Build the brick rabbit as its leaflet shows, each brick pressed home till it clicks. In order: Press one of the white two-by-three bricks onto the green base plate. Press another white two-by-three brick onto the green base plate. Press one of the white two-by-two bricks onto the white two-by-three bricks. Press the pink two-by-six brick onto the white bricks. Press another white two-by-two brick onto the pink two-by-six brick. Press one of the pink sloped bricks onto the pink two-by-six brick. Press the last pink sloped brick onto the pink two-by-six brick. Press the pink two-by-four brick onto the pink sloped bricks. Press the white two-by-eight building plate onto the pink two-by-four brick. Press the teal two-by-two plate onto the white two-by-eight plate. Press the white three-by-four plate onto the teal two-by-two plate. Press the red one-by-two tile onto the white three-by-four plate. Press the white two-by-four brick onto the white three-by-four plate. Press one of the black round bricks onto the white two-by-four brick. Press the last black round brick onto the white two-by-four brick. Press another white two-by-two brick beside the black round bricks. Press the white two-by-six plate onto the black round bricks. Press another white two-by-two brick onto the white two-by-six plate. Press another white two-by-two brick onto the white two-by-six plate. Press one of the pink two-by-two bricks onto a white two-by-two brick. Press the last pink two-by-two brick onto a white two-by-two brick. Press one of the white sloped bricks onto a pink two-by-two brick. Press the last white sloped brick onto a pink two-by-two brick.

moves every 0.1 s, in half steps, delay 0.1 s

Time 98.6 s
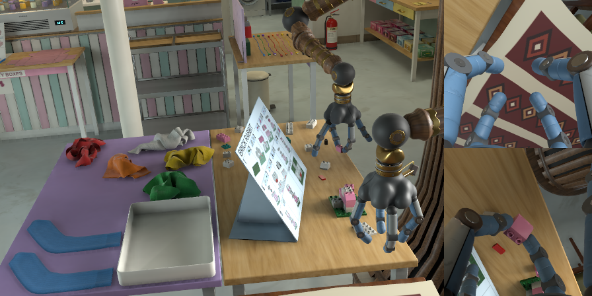C524 R595706692500600501540501409026t500477679i624500674m500522678r384500677e566602785 L584688518500600500600500491061t500540679i540500679m500460679r460500679e686601537

R494490444498464501500
R494490444498462501500
R491492442498462501500
R488494441500464500500
R489494440500464500500
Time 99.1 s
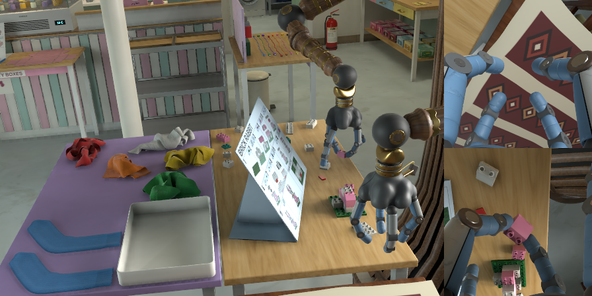C524 R593704675500600500570500429026t500477679i624500674m500522678r384500677e560597767 L584689518500600500600500491061t500540679i540500679m500460679r460500679e686601537

R488494438500462500500e488474427
R489494436498462501500
R490498433498464501500
R487500429498464501500
R488500427498462501500
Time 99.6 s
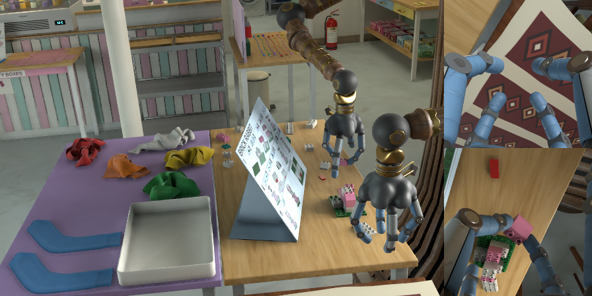C524 R589703657500600501591501459026t500477679i624500674m500522678r384500677e558592747 L584689518500600500600500491061t500540679i540500679m500460679r460500679e686601537

R490504426500462500500e511490421
R490508423500464500500e516492418
R491512427498468501500e520500428
R493518442498474501500e522510443
R495520460497482499500e519512459
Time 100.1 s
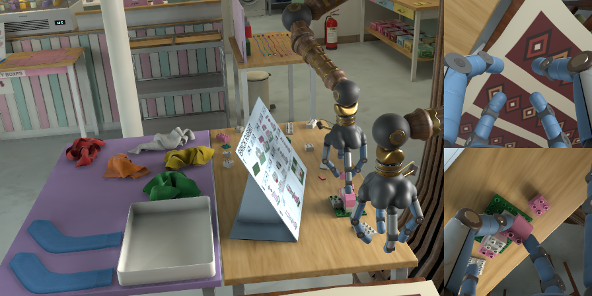C524 R585705635500600501600500493026t500477679i624500674m500522678r384500677e561590726 L584689518500600500600500491061t500540679i540500679m500460679r460500679e686601537

R499520479
R501514494498498501500
hold
hold
R501498502498500501500
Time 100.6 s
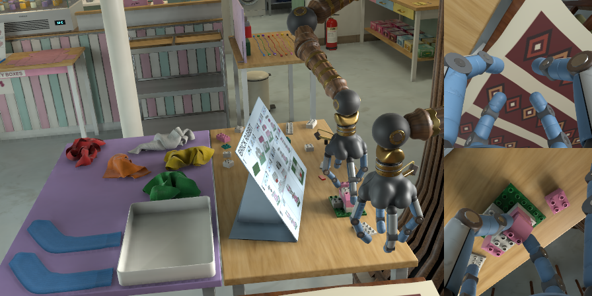C524 R584710629500600501600500501026t500477679i624500674m500522678r384500677e564592720 L584688518500600500600500491061t500540679i540500679m500460679r460500679e686601537

hold
R502500503498498501500t500519489i506500496m500475486r498500499
R502502506497496502500t500524485m500469480r499500499
R501504504i505500497m500468480
R501504502t500523486r501500500
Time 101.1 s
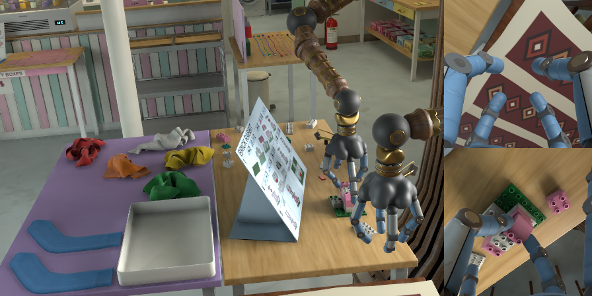C524 R584710629499600499600501503025t500478678i625500673m500522678r383500677e564592721 L584689518500600500600500491061t500540679i540500679m500460679r460500679e686601537

R502504499m499467479
R502504499
R502502499
R504500502
hold
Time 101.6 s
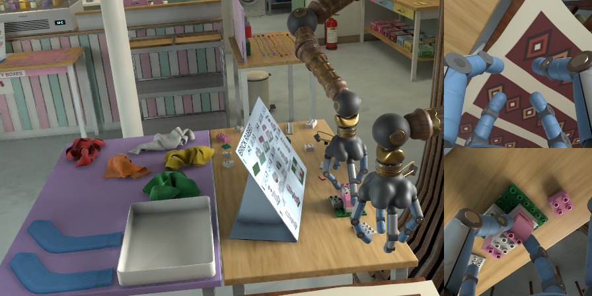C524 R584711628499600499600501503025t500478678i629500671m500522678r384500677e564593720 L584689518500600500600500491061t500540679i540500679m500460679r460500679e686601537

hold
R501502502
R501508502
R501510502
R502512503
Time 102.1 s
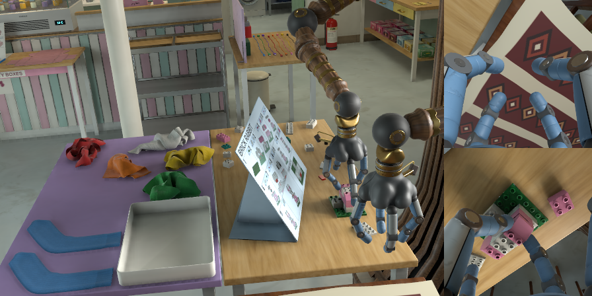C524 R584712629499600499600501503025t500478678i629500671m500522678r384500677e565594720 L584688518500600500600500491061t500540679i540500679m500460679r460500679e686601537

R502512503
R501512502
R502514503
hold
R502508503
R502500503
